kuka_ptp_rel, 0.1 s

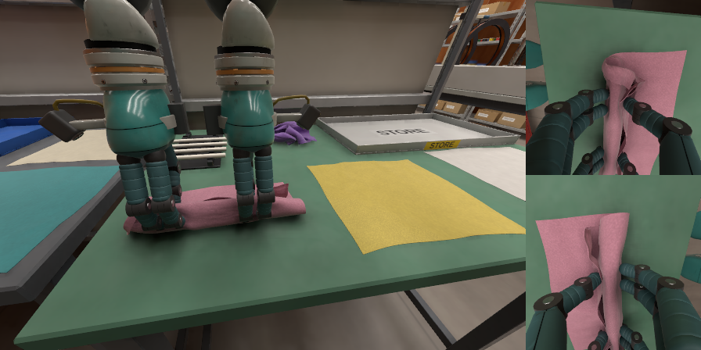R joints 95 37 -88 98 96 -75 -104, 402 -28 29, -9 0 -100, -100 -5 9, 21, tips 0 -23 145, 12 15 147, -12 16 147. L joints 90 45 -84 104 -87 78 79, 399 79 32, -9 0 -100, 99 5 -9, 18, tips 0 21 145, 12 -14 146, -12 -14 147. Torso joints 483. Base. Head -9 31. Camera 197 -13 201, 84 -13 -52, -15 -99 0

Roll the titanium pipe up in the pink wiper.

R: PTP_REL {A1 -0.50, A2 -0.61, A3 0.63, A4 -2.76, A5 2.47, A6 -1.56, A7 -2.63}
R: GRIP(2.1)
L: PTP_REL {A1 -0.19, A2 -0.76, A3 0.49, A4 -2.91, A5 2.69, A6 1.38, A7 -2.50}
L: GRIP(0.0)
L: SET_thumb({thumb_x 0.0, thumb_y 2.7, thumb_z 1.5})
L: SET_index({index_x 0.0, index_y -2.1, index_z 0.9})
L: SET_middle({middle_x 0.0, middle_y -1.5, middle_z 0.9})
